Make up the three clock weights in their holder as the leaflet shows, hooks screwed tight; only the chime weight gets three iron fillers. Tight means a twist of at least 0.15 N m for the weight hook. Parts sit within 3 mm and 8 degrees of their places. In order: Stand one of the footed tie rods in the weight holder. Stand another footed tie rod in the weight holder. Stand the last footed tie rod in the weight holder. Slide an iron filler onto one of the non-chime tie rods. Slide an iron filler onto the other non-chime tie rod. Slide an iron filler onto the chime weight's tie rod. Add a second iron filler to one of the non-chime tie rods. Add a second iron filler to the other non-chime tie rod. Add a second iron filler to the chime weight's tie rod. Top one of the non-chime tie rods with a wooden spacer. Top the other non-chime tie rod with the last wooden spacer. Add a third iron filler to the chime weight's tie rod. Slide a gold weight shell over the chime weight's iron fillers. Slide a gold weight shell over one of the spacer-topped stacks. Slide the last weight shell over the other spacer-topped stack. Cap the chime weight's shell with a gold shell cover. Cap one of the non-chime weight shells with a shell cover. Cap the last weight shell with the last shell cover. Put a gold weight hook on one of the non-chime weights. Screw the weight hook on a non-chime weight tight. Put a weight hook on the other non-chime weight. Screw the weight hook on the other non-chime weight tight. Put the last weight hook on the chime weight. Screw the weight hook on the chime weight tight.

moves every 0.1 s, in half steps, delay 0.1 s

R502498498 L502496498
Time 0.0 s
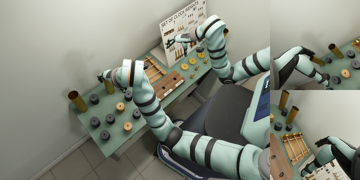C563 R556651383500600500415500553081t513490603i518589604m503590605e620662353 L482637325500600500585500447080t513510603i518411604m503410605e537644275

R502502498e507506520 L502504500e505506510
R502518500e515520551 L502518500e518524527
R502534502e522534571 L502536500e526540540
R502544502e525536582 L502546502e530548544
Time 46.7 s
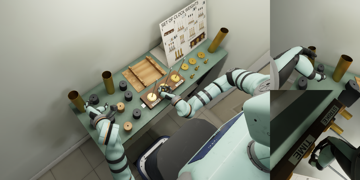C563 R549703362505520598400501505005t515526590i515549592m506538553e628662350 L467667320518565574597500476058t513496604i520426606m506426605e503681224

R497444478476522505500t499497500i499505500m499499506 L563556556496534502500
R499432488474524507500t499492500i499507500m499500505 L561558556496536502500
R500428496475524509500t498486501i498514500e495518480 L557562555494536502500
R502430502475524509500t499486504i499516503e489520477 L551566551494534502500
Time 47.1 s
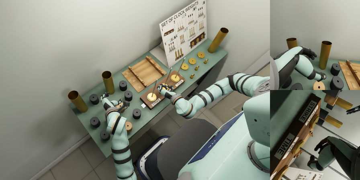C563 R548693358517537591402500519012t514521590i514556592m505536560e629665346 L480679332533568566589500455058t513496604i520426606m506426605e501680226

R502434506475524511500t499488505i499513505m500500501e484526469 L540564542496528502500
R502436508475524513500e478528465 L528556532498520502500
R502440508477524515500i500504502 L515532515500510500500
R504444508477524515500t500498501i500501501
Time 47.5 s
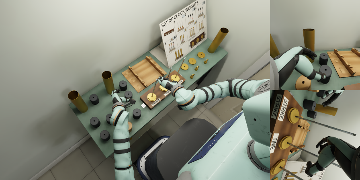C563 R549678360530558575408497539037t513505596i513574596m505536562e624672338 L491695342545571555577500437058t513496604i520426606m506426605e497678230

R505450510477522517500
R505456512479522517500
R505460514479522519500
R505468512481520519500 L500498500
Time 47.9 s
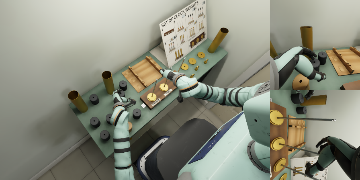C563 R550668362533575557417495555039t513504596i513574597m505536562e613678327 L491695342545570555577500436058t513496604i520426606m506426605e497678230

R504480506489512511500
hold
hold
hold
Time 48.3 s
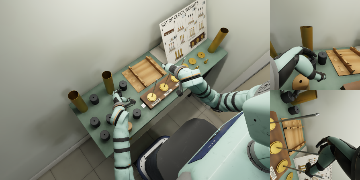C563 R551666363531581549421493561039t513504596i513574597m505536562e610679324 L490695342545570555577500436058t513496604i520426606m506426605e497678230

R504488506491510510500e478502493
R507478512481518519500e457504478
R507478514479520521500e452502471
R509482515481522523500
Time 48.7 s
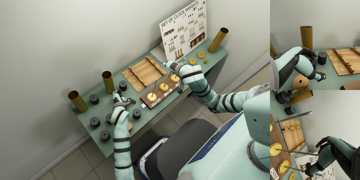C563 R551663365527588538428492569039t513504596i513574597m505536562e602680320 L491695342545570555577500436058t513496604i520426606m506426605e497679230

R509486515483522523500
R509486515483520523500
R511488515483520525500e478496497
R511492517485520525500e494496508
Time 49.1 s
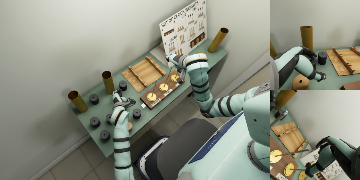C563 R553661368517596523440492579039t513504596i513574597m505536562e595679316 L491695342545570555577500436058t513496604i520426606m506426605e497678230

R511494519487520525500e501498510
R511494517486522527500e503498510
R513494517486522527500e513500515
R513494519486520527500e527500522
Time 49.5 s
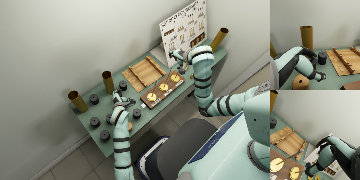C563 R554660372497600508457491590039t513504596i513574597m505536562e595679318 L491695342545570555577500436058t513496604i520426606m506426605e497679230

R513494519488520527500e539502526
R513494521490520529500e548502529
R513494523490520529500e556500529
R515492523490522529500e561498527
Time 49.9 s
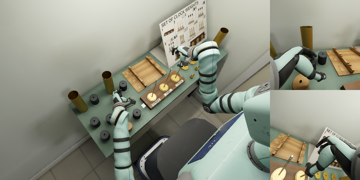C563 R556659376478598502472492596039t513504596i513574597m505536562e602679323 L491695342545570555577500436058t513496604i520426606m506426605e497679230

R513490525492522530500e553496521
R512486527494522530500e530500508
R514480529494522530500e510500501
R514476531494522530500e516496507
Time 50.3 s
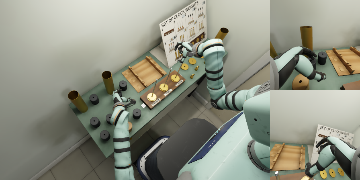C563 R558657383454589501492495600039t513504596i513574597m505536562e612678327 L491695342545570555577500436058t513496604i520426606m506426605e497679230

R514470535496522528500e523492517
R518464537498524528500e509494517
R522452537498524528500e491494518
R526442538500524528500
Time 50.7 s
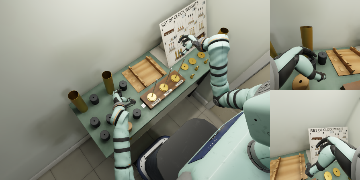C563 R561650391437577508511498599039t513504596i513574597m505536562e614677331 L491695342545570555577500436058t513496604i520426606m506426605e497679230

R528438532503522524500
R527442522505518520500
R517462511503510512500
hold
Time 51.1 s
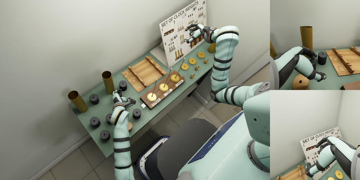C563 R566638398427565518524500597039t513504596i513574597m505536562e611675335 L491695342545570555577500436058t513496604i520426606m506426605e497678230

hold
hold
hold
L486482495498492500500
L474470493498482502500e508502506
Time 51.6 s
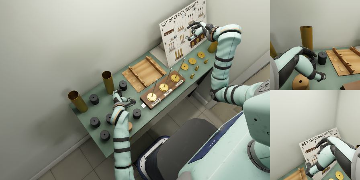C563 R567637399426564519526500597039t513504596i513574597m505536562e611674336 L490695342545571555578500437058t513496604i520426606m506426605e497679230

L472472492498474502500e510504507
L476480491496468502500e512504509
L480488491498466502500e516504507
L484494493500466502500e518504507
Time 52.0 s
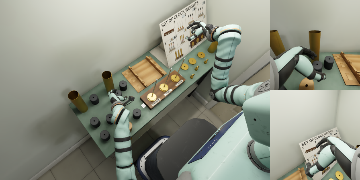C563 R567637399426564519526500597039t513504596i513574597m505536562e611674336 L484690340532572561589499455058t513496604i520426606m506426605e500679232

L484502493502468502500e516504507
L486510495502470500500e512502507
L490520503504476498500e502498508
L494526508504484500500e494496508
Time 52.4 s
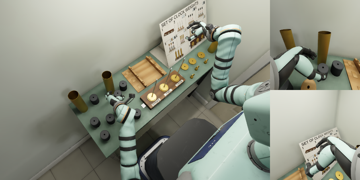C563 R567637399426564520526500597039t513504596i513574597m505536562e611674336 L480691340516571568597499477058t513496604i520426606m506426605e502680233

L496518506502490500500e494498506
hold
hold
hold
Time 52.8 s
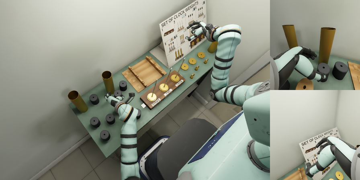C563 R567637399426564519526500597039t513504596i513574597m505536562e611674336 L479695342512570570599500483058t513496604i520426606m506426605e501680234

hold
hold
L498496498
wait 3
L504514506e488496503
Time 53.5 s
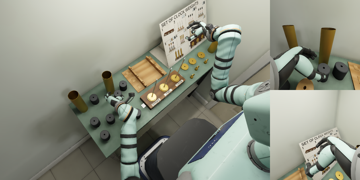C563 R567637399426564519526500597039t513504596i513574597m505536562e611674336 L479695342512571570599500483058t513496604i520426606m506426605e501679234

L505532514e477492509
L505536516e485492513
L503534516t500496500i500501500m500503500
L505528514t500490500i500507500m500508500
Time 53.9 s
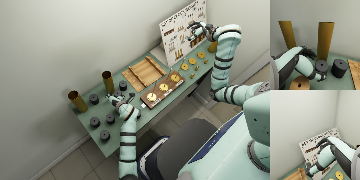C563 R567637399426564520526500597039t513504596i513574597m505536562e611674336 L480702345512570570599500483058t513496604i520426606m506426605e499678236

L503520510t500487500i500511500m500512500e489494511
L502510504t500488500i500511500m500512500
Lt500498500m500501500
Lt500490498i500504499m500505498
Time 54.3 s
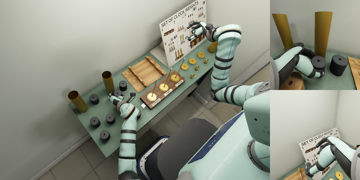C563 R567637399426564519526500597039t513504596i513574597m505536562e611674335 L480706347512570570599500483041t513487604i520433606m506434606e497677238

Lt501477495i499509498m499511496
Lt502468491i498514497m499516495
Lt502470491i498515497
Lt502468490i499517497m499518495
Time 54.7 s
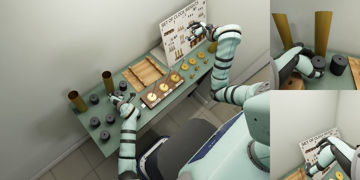C563 R567637399426564519526500597039t513504596i513574597m505536562e611674335 L480706347512571570599500483038t513485604i520434605m505434605e497677238

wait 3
L500494498
L502488498
L504478498500502500500
L508468496
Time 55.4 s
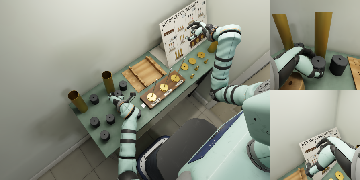C563 R567637399426564519526500597039t513504596i513574597m505536562e611674336 L480705347513571569598499482038t511486604i520435605m505434605e497677238

L516454495500502500500e496498504
L526436495498502498500t506468489e485492509
L538420494e483490517
L548408495498502496500e489490525
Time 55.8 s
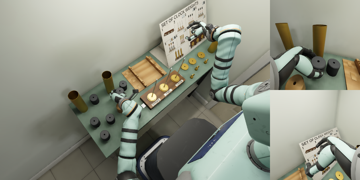C563 R567637399426564520526500597039t513504596i513574597m505536562e611674336 L485695347514572568598498482038t510485604i520435605m505434605e496677238

L554404495496504496500e490486531
L556404493498508498500e488482537
L559406491498510498500e490484539
L559406491500512498500e490482543
